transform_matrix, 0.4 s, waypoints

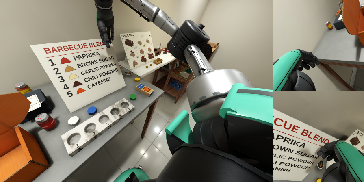R 593 -281 286, -18 -4 -98, 94 -31 -16, 77, tips 15 1 124, 21 93 125, 4 93 125, -12 94 122, -27 95 107. L 436 596 173, 19 -17 -97, -74 62 -25, 77, tips 15 -1 124, 21 -93 125, 4 -93 125, -12 -94 122, -28 -95 107. Base. Head -41 35. Camera 129 -58 425, 52 -54 -66, -65 -75 9
right matrix: 0.296 0.938 -0.182 0.593 0.951 -0.308 -0.040 -0.281 -0.093 -0.161 -0.983 0.286; gripper: 0.077; thumb: 0.015 0.001 0.124; index: 0.021 0.093 0.125; middle: 0.004 0.093 0.125; ring: -0.012 0.094 0.122; little: -0.027 0.095 0.107
left matrix: -0.641 -0.743 0.194 0.436 -0.768 0.619 -0.166 0.596 0.003 -0.255 -0.967 0.173; gripper: 0.077; thumb: 0.015 -0.001 0.124; index: 0.021 -0.093 0.125; middle: 0.004 -0.093 0.125; ring: -0.012 -0.094 0.122; little: -0.028 -0.095 0.107
base: 0.000 0.000 0.000
head: -0.722 0.619

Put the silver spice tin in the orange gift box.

right matrix: 0.088 0.994 -0.071 0.571 0.977 -0.100 -0.189 -0.398 -0.195 -0.052 -0.979 0.174; ring: -0.012 0.093 0.122
left matrix: -0.641 -0.743 0.194 0.436 -0.768 0.619 -0.165 0.596 0.003 -0.254 -0.967 0.172
